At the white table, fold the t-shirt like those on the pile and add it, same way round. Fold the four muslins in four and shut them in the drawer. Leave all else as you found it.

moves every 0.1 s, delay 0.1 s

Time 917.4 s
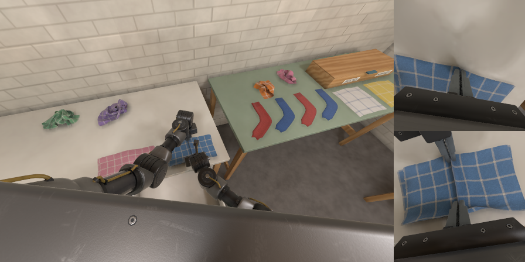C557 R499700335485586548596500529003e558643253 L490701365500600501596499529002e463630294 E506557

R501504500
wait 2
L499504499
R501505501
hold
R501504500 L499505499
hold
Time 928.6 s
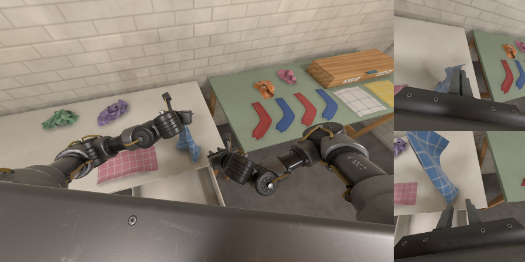C557 R525651321477576560592497538030e606603304 L488630359511564576599488496002e409618306 E506557

R528504498498500499500e519532458 L497473501511503499500
R527505499498500500500e511541448 L498473501510503499500
R525507498498500500500e502549436 L498475500509503499500
R522508498499500499500e491551427 L498479499508502499500
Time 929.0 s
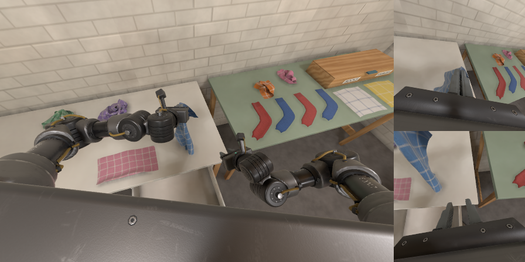C557 R538652320476579557592499540030e615621280 L487617359516549586599488488002e401600317 E506557

R520508499499500499500e480547424 L497482500507502500500
R520509499499500499500e466543425 L498482501507502500500
R522510498499501499500e455538429 L498481501508502500500
R522510498499501499500e456526444 L498481502508502499500
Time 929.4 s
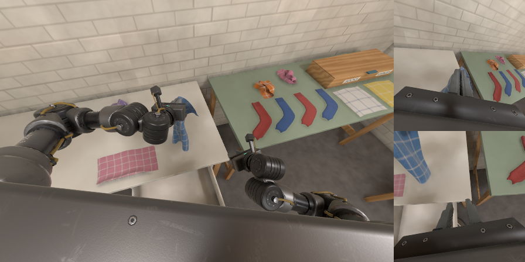C557 R547655319477580555591499541030e602639250 L486609359519539590598489484002e400591322 E506557

R518510497498501499500e463517462 L499485501506502499500
R511507498e476509479 L500491501504501500500
R504504500e488504491 L500496501
hold
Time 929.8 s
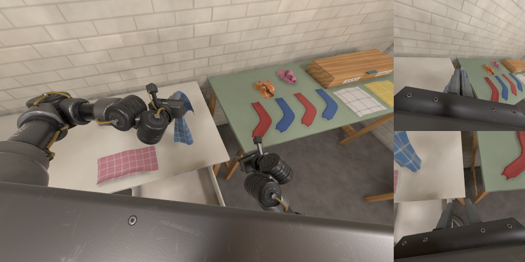C557 R554658318478582553592499540030e593643240 L485603360521531593598490481002e400586324 E506557

hold
hold
hold
hold
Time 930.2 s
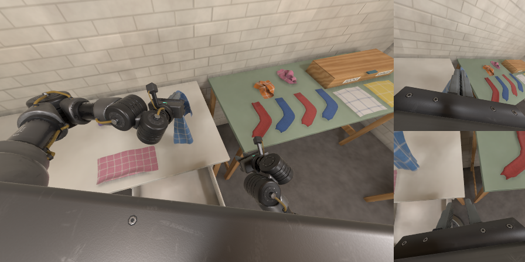C557 R554658318478582553592498540030e592643239 L485603360521531593598490481002e400586324 E506557

hold
hold
hold
hold
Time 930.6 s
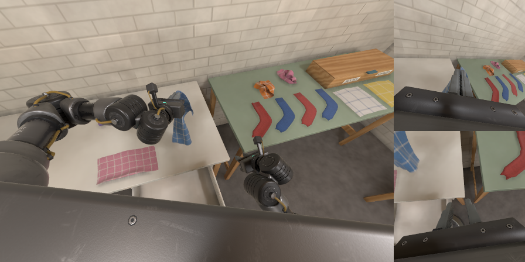C557 R554658318478582553592499540030e592643239 L485603360521531593598490481002e400586324 E506557

hold
hold
hold
hold
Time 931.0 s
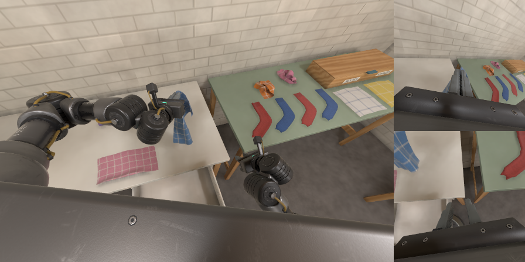C557 R554658319478582553592499540030e592643239 L485603360521531593598490481002e400586324 E506557

hold
hold
hold
hold
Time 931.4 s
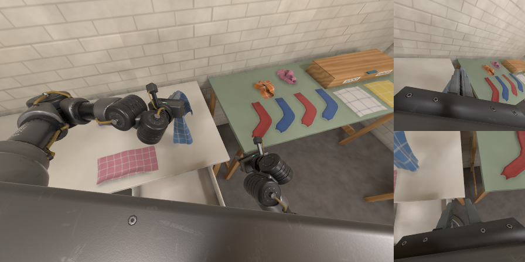C557 R554658319478582553592499540030e592643239 L485603360521531593598490481002e400586324 E506557

hold
hold
hold
hold
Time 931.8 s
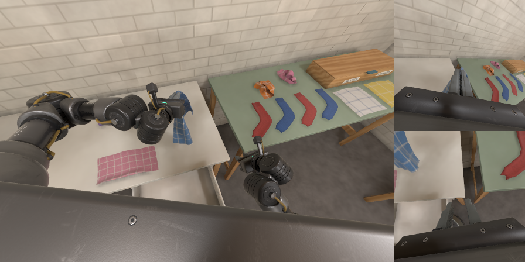C557 R554658319478582553592499540030e592643239 L485603360521531593598490481002e400586324 E506557

hold
hold
hold
hold
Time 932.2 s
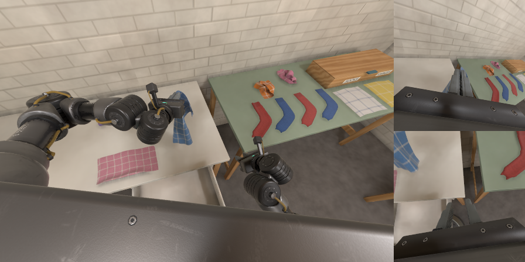C557 R554658319478582553592499540030e592643239 L485603360521531593598490481002e400586324 E506557

hold
hold
hold
hold
L501505495499500500500
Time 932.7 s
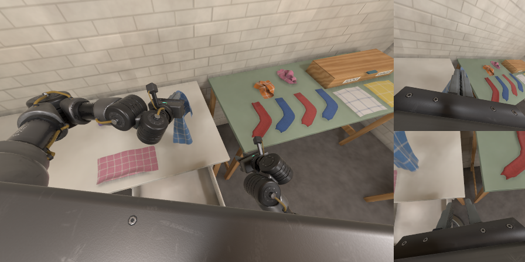C557 R554658319478582553592499540030e592643239 L485603360521531593598490481002e400586324 E506557

L502510490498500500500
L503516485496500501500
L504519484495500501500
L504522484494500502500
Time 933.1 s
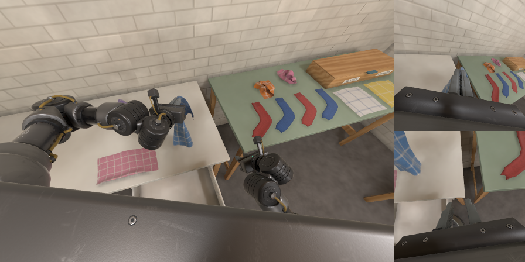C557 R554658319478582553592499540030e592643239 L486609354521536591598490481002e402592322 E506557

L503522486493500502500
L502523489493499502500e502513493
L501523491493499501500
L501522495493500501500
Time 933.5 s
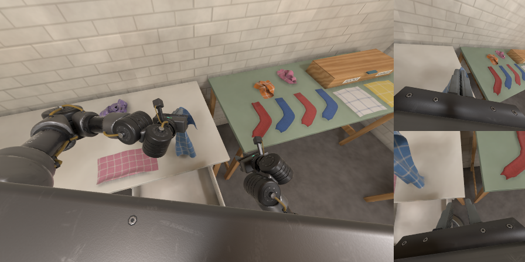C557 R554658319478582553592499540030e591643239 L487619350519545587598491483002e403598319 E506557

L500522498493500501500
L498521503493499501500
L496520508493498501500
L495520513492498501500
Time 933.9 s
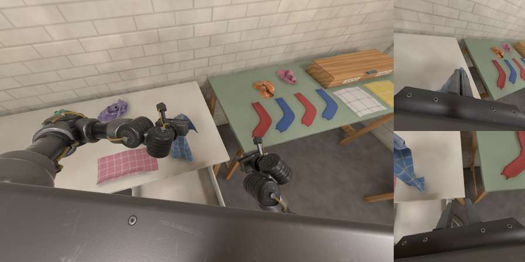C557 R554658319478582553592499540030e591643239 L487627350518553583598490485002e402601316 E506557

L494519516492498500500
L493518518492499500500
L492516520493499500500
L492517519493498501500
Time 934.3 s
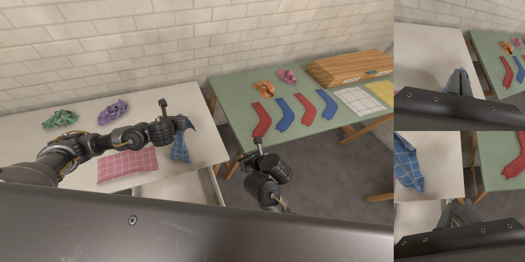C557 R554658318478582553592499540030e592643239 L484636358515564575599489489002e403620299 E506557

L492517518493497501500
L493518517493497500500
L493518517493497500500
L493518517494498501500
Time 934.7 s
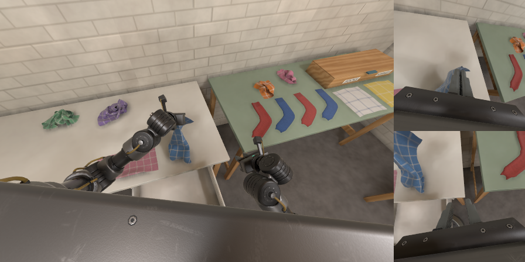C557 R554658319478582553592499540030e591643239 L481644365512572568599489494002e419636283 E506557

L492518517494498501500
L493518516493497501500
L493517515493497501500
L493517516493498501500
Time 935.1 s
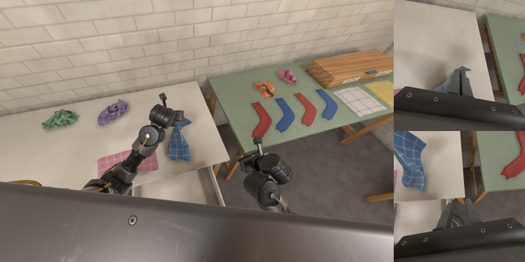C557 R554658319478582553592499540030e591643239 L478651371509578562599490498002e430639279 E506557

L494518515493498501500
L495516514493498500500
L494514513494498500500
L495512510495498500500
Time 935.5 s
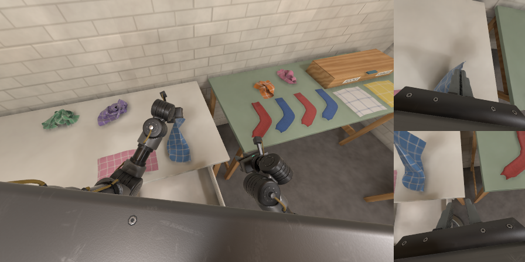C557 R554658318478582553592499540030e591643239 L475659378507585553600490502002e441639282 E506557

L496509508496498501500
L498505504
hold
hold
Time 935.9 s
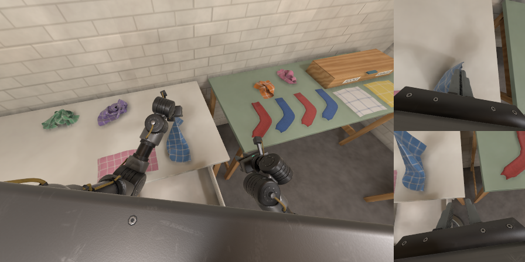C557 R554658318478582553592499540030e591643239 L474661380506587550600491504002e443638284 E506557

hold
hold
hold
hold
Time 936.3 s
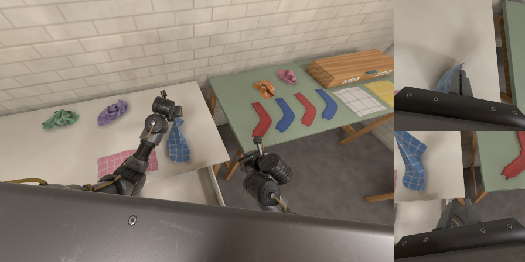C557 R554658319478582553592499540030e591643239 L474661380506587550600491504002e443638284 E506557

hold
hold
hold
R497501501
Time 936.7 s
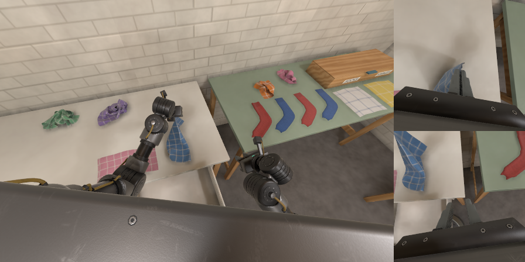C557 R554658319478582553592499540030e591643239 L474661380506587550600491504002e442638284 E506557

R493503503499501500500
R488505506497503501500e496501505
R483507508496504502500e493502507
R477509509496504502500e489502508
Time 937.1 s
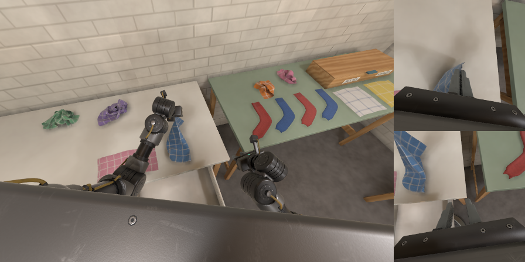C557 R550660320479583552593500537030e590644240 L474661380506587550600491504002e442638284 E506557

R473510510495505502500e487501510
R468511510495506502500e484501511
R464512510495506502500e482501511
R460513509494506502500e480501512
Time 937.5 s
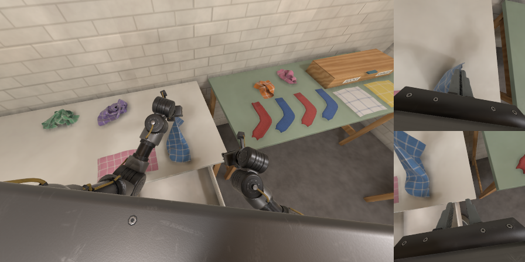C557 R536665325481586547596506529030e584644246 L474661380506586550600491504002e442638284 E506557

R457514507494506502500e480500513
R455515505495506502500e478500513
R454516502495506502500e478499512
R454516500495506502500e478499512
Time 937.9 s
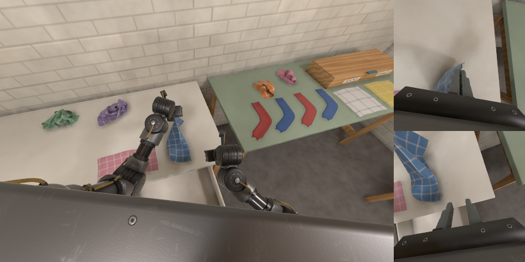C557 R521671327483589542597509521030e578644251 L474661380506587550600491504002e442638284 E506557

R456516497495506502500e478498512
R459515495495506501500e479498511
R463515493495505501500e481497510
R467514492496504501500e482497508
